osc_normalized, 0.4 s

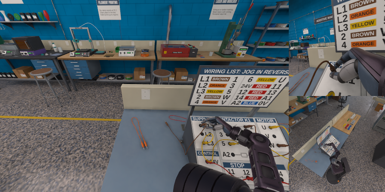R 172 -561 211, 75 39 -53, 63 -65 42, 3, tips 13 28 104, 14 49 105, 6 38 53, -9 36 47, -19 35 43. Base. Head -43 35. Camera 112 -64 670, 60 -56 -58, -69 -73 0

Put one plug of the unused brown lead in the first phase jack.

[0.014, -0.011, -0.040, 0.004, 0.002, 0.001, 1.00, 0.010, 0.019, -0.009, 0.001, -0.017, -0.008, 0.000, 0.000, 0.000, 0.000, 0.000, 0.000, 0.000, 0.000, 0.000, 0.000, 0.000, 0.000, 0.000, 0.000]
